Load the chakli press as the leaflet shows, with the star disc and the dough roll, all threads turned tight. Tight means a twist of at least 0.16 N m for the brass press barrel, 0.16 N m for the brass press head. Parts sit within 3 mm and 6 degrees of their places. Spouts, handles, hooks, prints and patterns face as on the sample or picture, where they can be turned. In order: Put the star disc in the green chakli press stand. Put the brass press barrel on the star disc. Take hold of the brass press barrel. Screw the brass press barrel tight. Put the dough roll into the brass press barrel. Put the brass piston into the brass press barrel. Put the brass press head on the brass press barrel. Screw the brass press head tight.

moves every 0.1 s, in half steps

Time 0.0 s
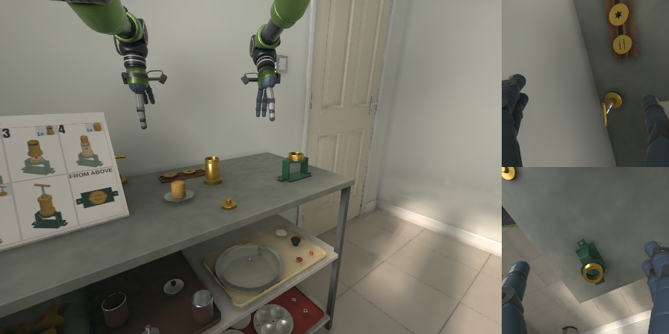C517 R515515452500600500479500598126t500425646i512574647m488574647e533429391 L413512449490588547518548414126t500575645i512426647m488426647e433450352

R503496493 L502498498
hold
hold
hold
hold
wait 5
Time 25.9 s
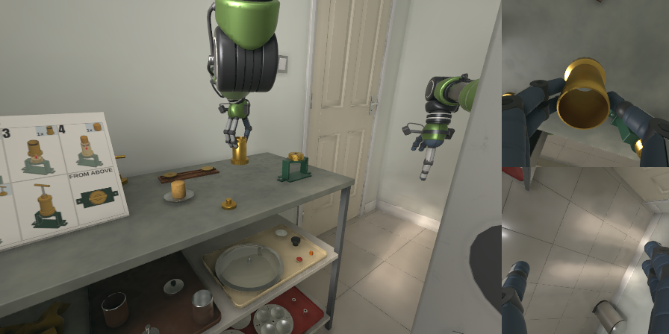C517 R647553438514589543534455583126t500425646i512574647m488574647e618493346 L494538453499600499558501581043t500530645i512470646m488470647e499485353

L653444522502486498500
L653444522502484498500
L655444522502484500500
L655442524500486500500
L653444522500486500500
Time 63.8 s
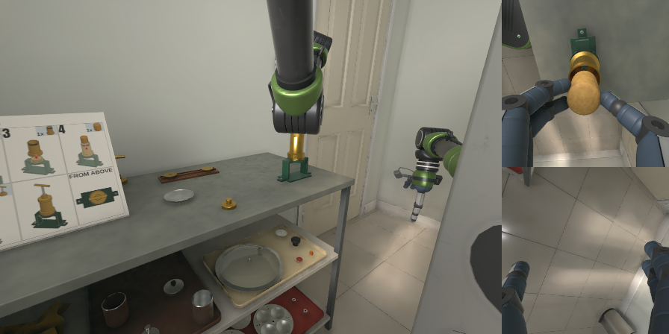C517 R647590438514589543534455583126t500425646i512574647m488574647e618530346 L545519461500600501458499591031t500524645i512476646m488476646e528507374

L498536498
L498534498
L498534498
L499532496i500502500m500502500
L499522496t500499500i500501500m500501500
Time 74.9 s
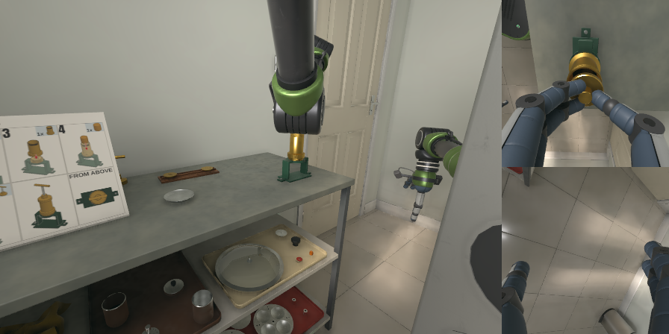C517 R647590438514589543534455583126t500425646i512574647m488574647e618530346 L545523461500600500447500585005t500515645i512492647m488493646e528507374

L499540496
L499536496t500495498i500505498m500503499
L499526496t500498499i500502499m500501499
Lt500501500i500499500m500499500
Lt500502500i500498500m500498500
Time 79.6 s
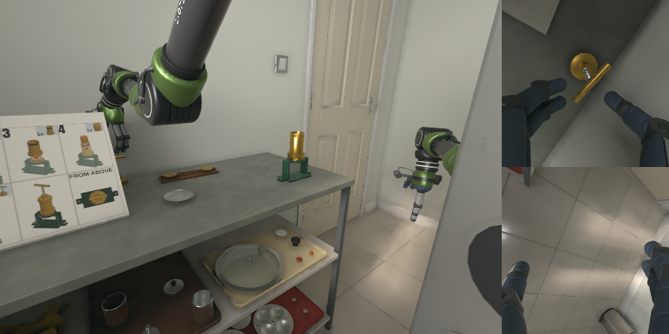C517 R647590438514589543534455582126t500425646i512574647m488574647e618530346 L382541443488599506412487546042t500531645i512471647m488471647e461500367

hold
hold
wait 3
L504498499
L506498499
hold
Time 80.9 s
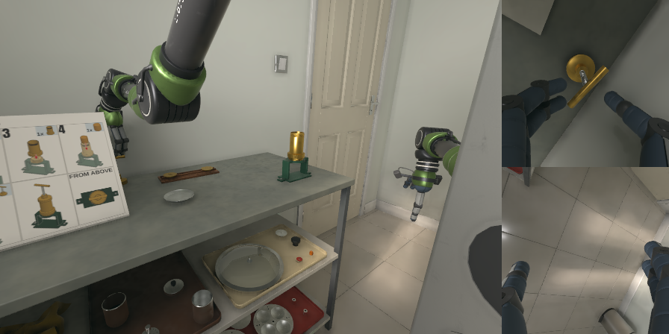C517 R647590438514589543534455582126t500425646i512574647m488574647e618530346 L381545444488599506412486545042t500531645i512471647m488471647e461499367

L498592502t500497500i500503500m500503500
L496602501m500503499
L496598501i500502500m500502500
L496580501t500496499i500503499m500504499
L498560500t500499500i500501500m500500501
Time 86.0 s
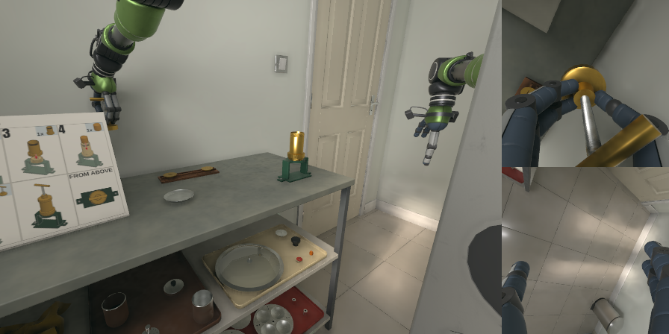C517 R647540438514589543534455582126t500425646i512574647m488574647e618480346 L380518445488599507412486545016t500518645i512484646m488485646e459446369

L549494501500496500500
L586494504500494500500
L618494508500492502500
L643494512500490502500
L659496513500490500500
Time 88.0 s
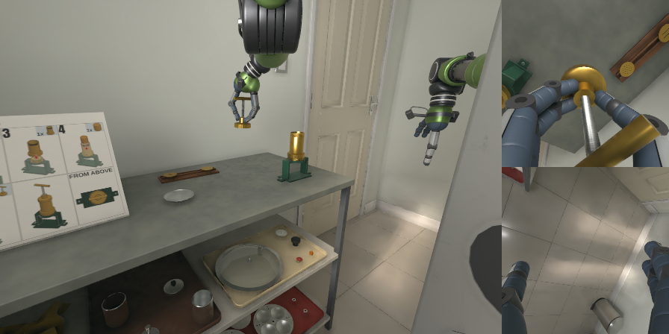C517 R647540438514589543534455583126t500425646i512574647m488574647e618480346 L498518457486599504406485532016t500518645i512484646m488485646e511468362

L667498511500498498500
L667496513500498500500
L665496512500498500500
L655496511500498500500
L642498510
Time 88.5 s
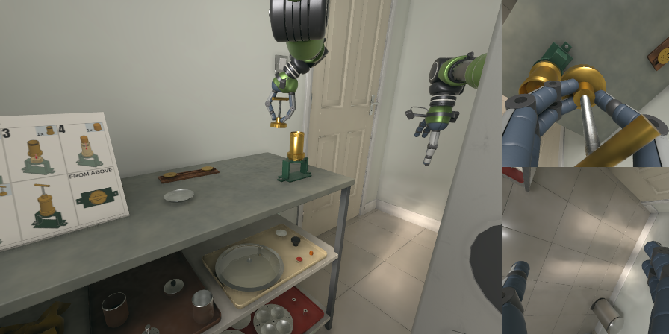C517 R647540438514589543534455583126t500425646i512574647m488574647e618480346 L530518460486599504406485531016t500518645i512484646m488485646e525461370

L613496507500498498500
L582496503
L547496501
hold
hold
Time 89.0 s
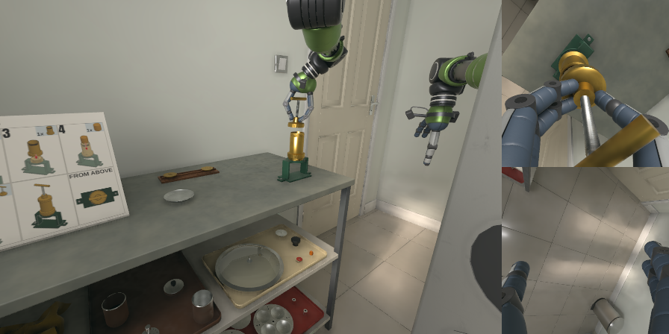C517 R647540438514589543534455583126t500425646i512574647m488574647e618480346 L544518462486599504406486530016t500518645i512484646m488485646e533454375

L502496498
hold
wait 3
L497496496
L495496495
hold
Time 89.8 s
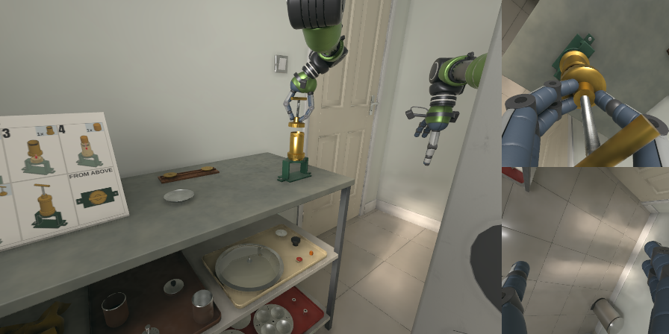C517 R647540438514589543534455583126t500425646i512574647m488574647e618480346 L544518462487599504406486530016t500518645i512484646m488485646e534454375

hold
hold
hold
L502510498499500496500
L504522497499500492500
L504526497
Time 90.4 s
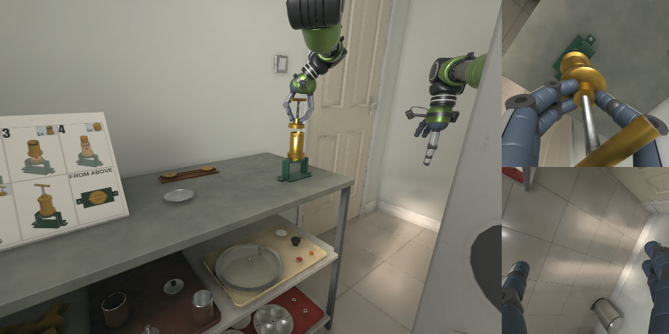C517 R647540438514589543534455583126t500425646i512574647m488574647e618480346 L544520461488599503405488530016t500518645i512484646m488485646e533454375

L502526498
L500522498
L500518498502500498500
L499510496
L497504496
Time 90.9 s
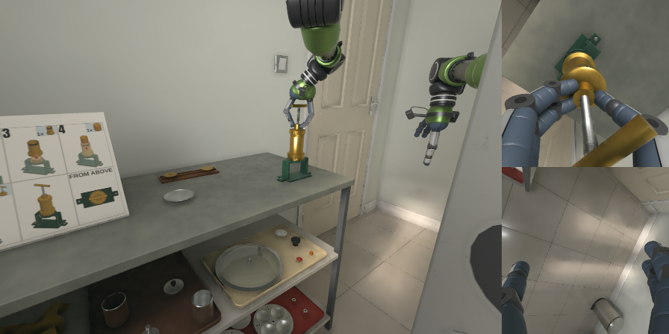C517 R648540438514589543534455583126t500425646i512574647m488574647e618480346 L545525461490599503405490530016t500517645i512484646m488485646e533453376

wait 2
Lt500492497i500509497m500508497
L497498496t500497499i500503499m500503499
L497496496t500501500i500499500m500499500
L497492496t500502500i500498500m500498500
L497476496499500496500t500503500i500497500m500497500
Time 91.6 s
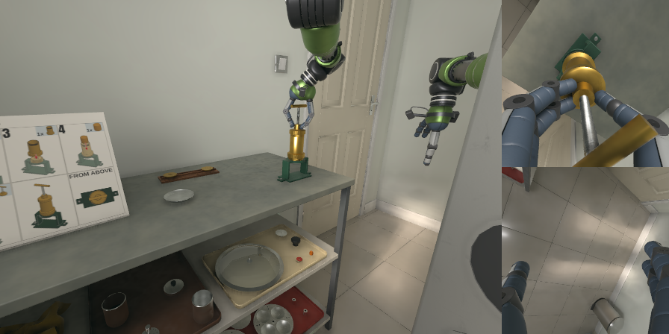C517 R647540438514589543534455583126t500425646i512574647m488574647e618480346 L545524461491599504405490530020t500519645i512482647m488483647e533453376

L497456496497500493500t500504500i500496500m500496500
L500432498496500489500t500512501i500488500m500486500
L504416501495500485500t500520501i500481500m500480500
L525422512495500487500t500521501i500479500m500478500
L547436524t500515500
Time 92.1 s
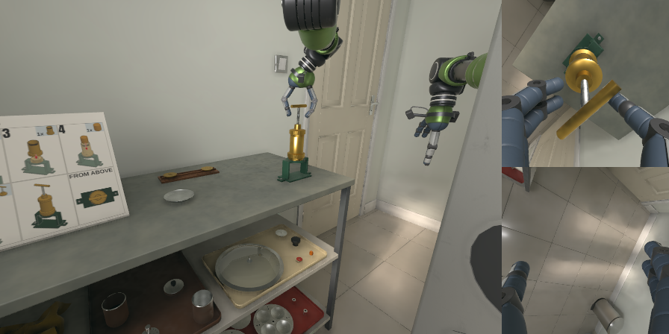C517 R647540438514589543534455582126t500425646i512574647m488574647e618480346 L546513462498600501405498530056t500537646i512464647m488464647e531454376

L556458526
L553474523
L546486508m500499500
L545492489
L545496471
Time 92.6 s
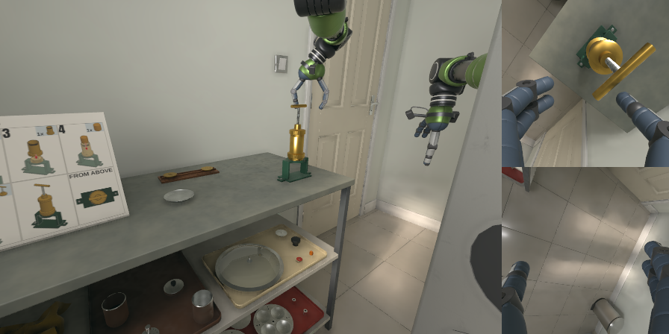C517 R648541438514589543534455583126t500425646i512574647m488574647e618480346 L556507466499600500405499530071t500545646i512456647m488456647e537446381

L543498457
L530498443
L516498432
L489500431
L466500437t500498500
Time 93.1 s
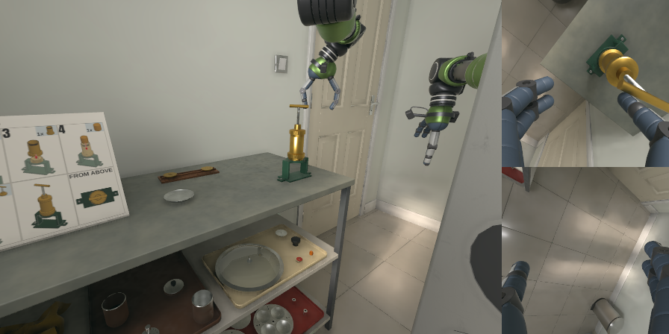C517 R648540438514589543534455583126t500425646i512574647m488574647e618480346 L562507456499600501405499530072t500546646i512456647m488456647e538453373

L441500458
L428500483
L432500515
L445500541
L471500560t500503500
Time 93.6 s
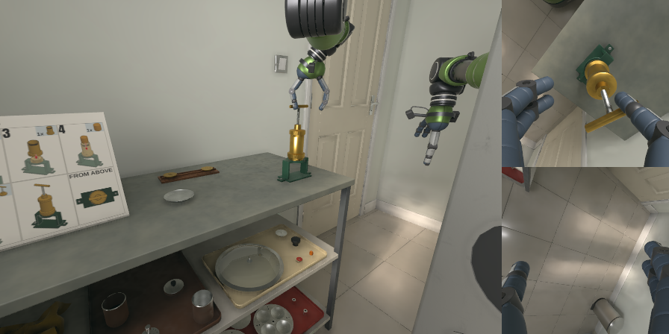C517 R647540438514589543534455582126t500425646i512574647m488574647e618480346 L550508454500600500405500530069t500543646i512456647m488456647e532459369

L497498568
L527498558
L551498541t500502500
L564498514
L567498487
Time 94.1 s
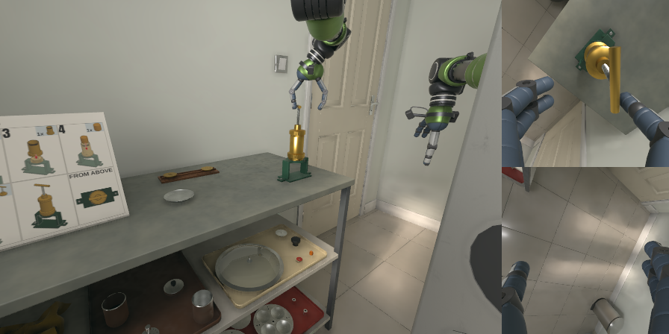C517 R647540438514589543534455583126t500425646i512574647m488574647e618480346 L555508464499600500404499530074t500547646i512456647m488456647e536448380

L553498459
L535498438
L505498428t500497500
L481498430t500496500
L474500448
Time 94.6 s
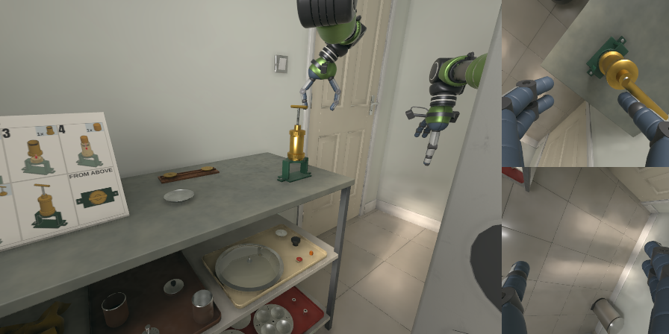C517 R648540438514589543534455583126t500425646i512574647m488574647e618480346 L561508455499600501405499530072t500546646i512456647m488456647e538455372

L480500469t500498499
hold
hold
Lt500502500
hold
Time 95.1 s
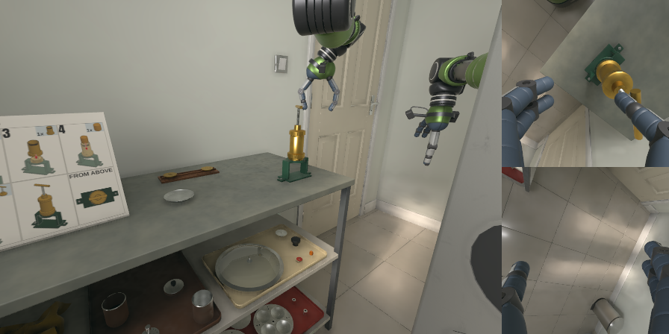C517 R648540438514589543534455583126t500425646i512574647m488574647e618480346 L559508451499600500405499530069t500542645i512456647m488456647e536458369

L493498497t500503501
L473500495
L451500497t500503501
L437500514
L439500534t500503500
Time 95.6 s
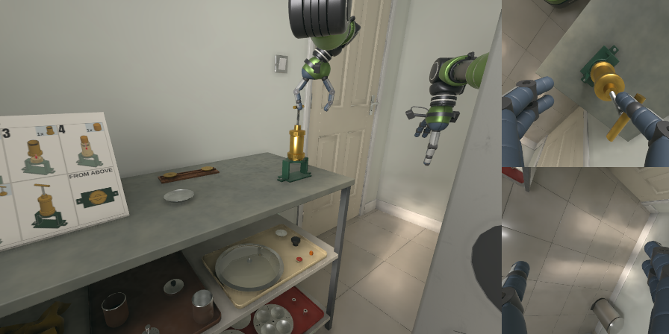C517 R648540438514589543534455582126t500425646i512574647m488574647e618480346 L554508451499600500405499530071t500544646i512456647m488456647e533460368

L457498553t500503500
L484498564
L516498562t500503500
L540498551
L558498528
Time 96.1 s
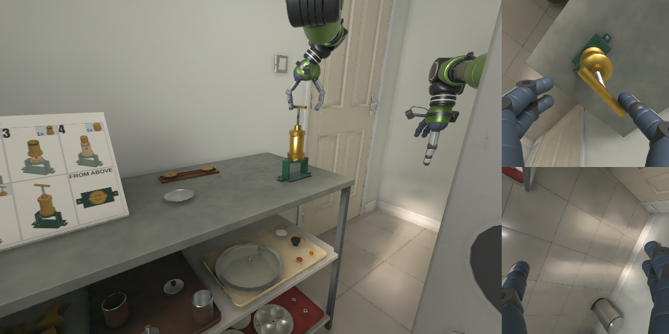C517 R647540438514589543534455583126t500425646i512574647m488574647e618480346 L551508463499600500405500530074t500547646i512456647m488456647e534451378

L567498502
L562498470t500498500
L545498447
L520498431t500496500
L490500427t500495500
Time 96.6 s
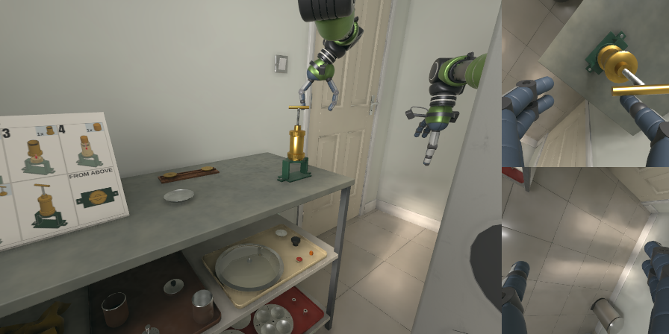C517 R648540438514589543534455583126t500425646i512574647m488574647e618480346 L562508459499600501405499530075t500548646i512456647m488456647e539451376

L462500438t500495499
L439500457
L429500489
L432500517
L447500545
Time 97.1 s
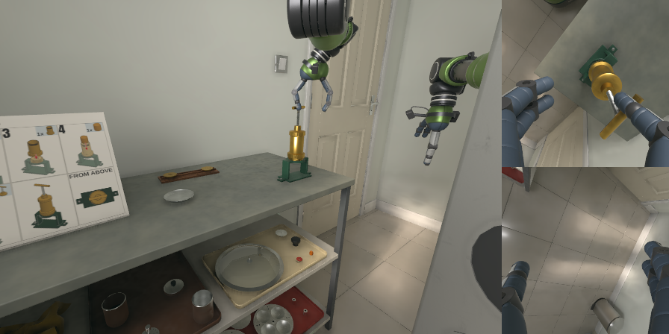C517 R647540438514589543534455582126t500425646i512574647m488574647e618480346 L552508452500600501405499530068t500542645i512456647m488456647e532460368

L471500560t500503501
L500498565t500504501
L526498560
L538498542t500503500
L541496523
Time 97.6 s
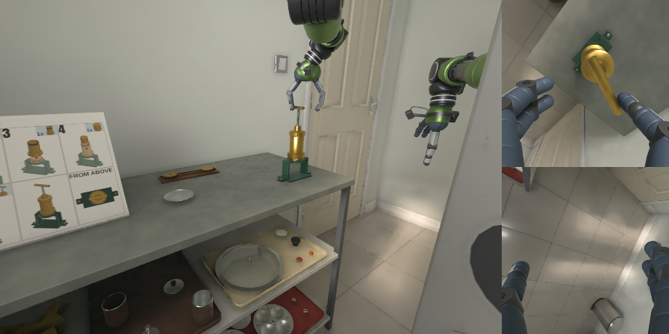C517 R647540438514589543534455583126t500425646i512574647m488574647e618480346 L552509464499600500405499530073t500546646i512456647m488456647e535450379

L538498507
L532496498t500499500
L525498493
L521498490t500497501
L518498488
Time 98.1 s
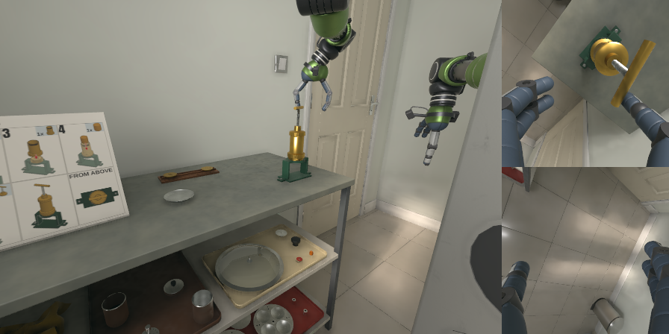C517 R647540438514589543534455583126t500425646i512574647m488574647e618480346 L558509465499600500405499530077t500550645i512456647m488456647e538446381

L516498487t500494500
L514498487t500491500
L512498488t500490500
L510498488t500488500
Lt500486500
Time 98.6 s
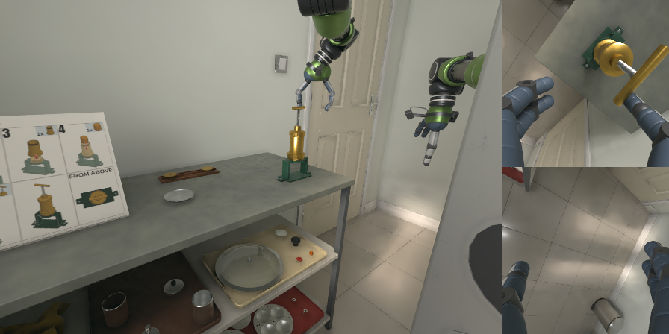C517 R647540438514589543534455583126t500425646i512574647m488574647e618480346 L560509464499600501405499530079t500552645i512456647m488456647e539446380

Lt500485500
Lt500484500
Lt500483499
Lt500482499
Lt500481499
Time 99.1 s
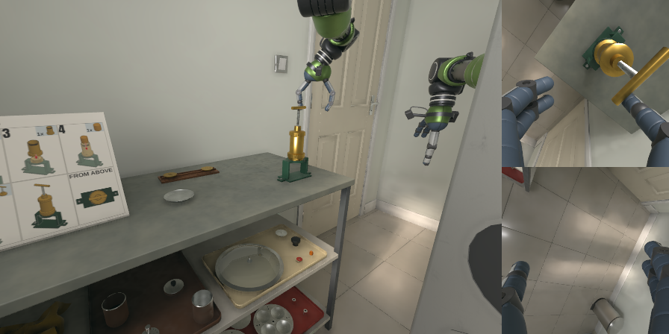C517 R647540438514589543534455583126t500425646i512574647m488574647e618480346 L560509464499600501405499530076t500550645i512456647m488456647e539447380

hold
Lt500482499
Lt500482499
hold
L507498493t500482498
L502498498t500481498
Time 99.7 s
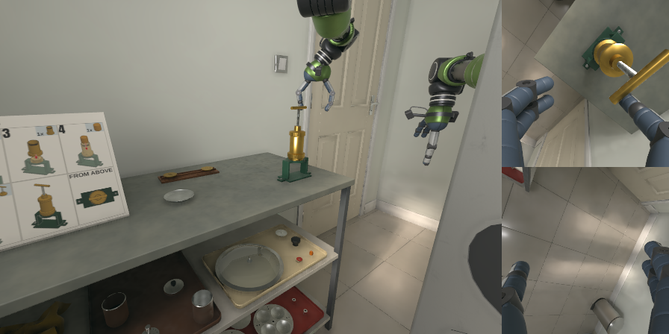C517 R647540438514589543534455583126t500425646i512574647m488574647e618480346 L560509464499600501405499530073t500547645i512456647m488456647e539447380

L496498503
L491496508
L488492510
L487474508t500488499
L489452498500502500500t500492499
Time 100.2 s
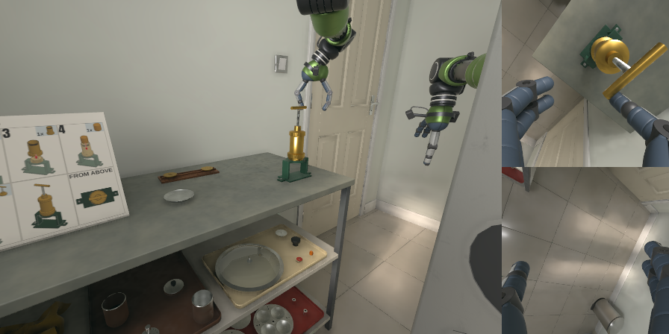C517 R648540438514589543534455582126t500425646i512574647m488574647e618480346 L558508466500600500405499530061t500535645i512456647m488456647e538445382

L498432468500508500500t500497500
L503424432500518500500t500505501
L512424402500526500500t500512501
L516432389500530500500t500512501
L516444399498526500500t500509501
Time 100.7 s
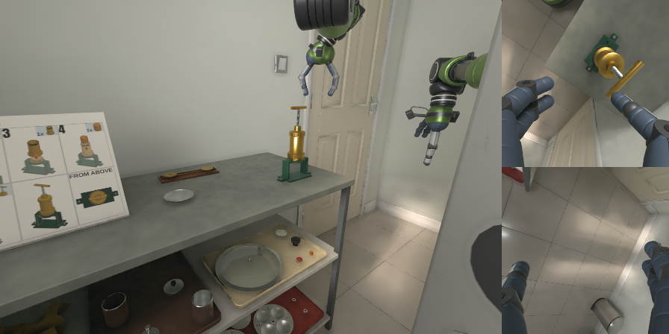C517 R647540438514589543534455582126t500425646i512574647m488574647e618480346 L560495454500600501409499541067t500540645i512456647m488456647e536456371

L513460420498520500500t500505500
L507476450498512500500
L503488473
hold
hold
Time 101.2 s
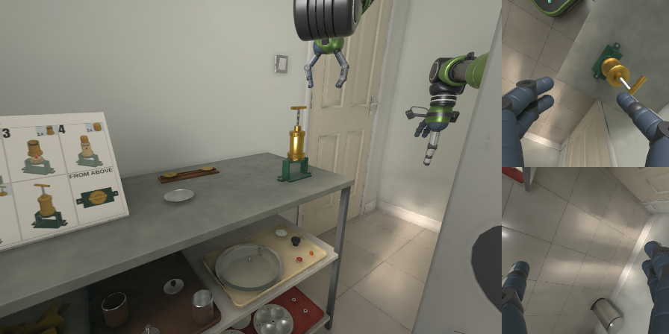C517 R648540438514589543534455583126t500425646i512574647m488574647e618480346 L561490444500600500413499549072t500545645i512456647m488456647e536461364

hold
hold
hold
hold
hold
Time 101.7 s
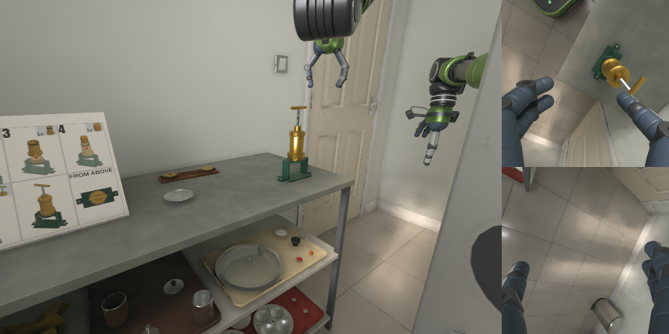C517 R647540438514589543534455582126t500425646i512574647m488574647e618480346 L561489444500600500413500549072t500545645i512456647m488456647e536461364

hold
hold
hold
hold
hold
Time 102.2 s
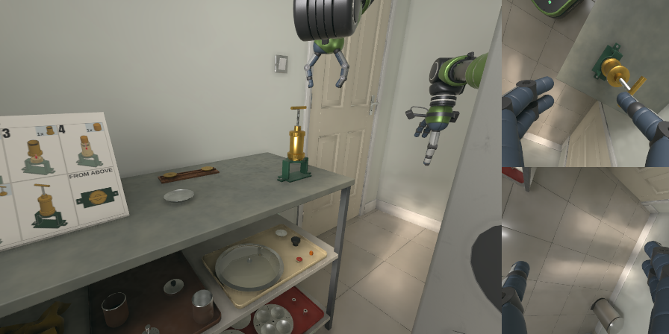C517 R647540438514589543534455583126t500425646i512574647m488574647e618480346 L561490444500600500413500549072t500545645i512456647m488456647e536461364

done
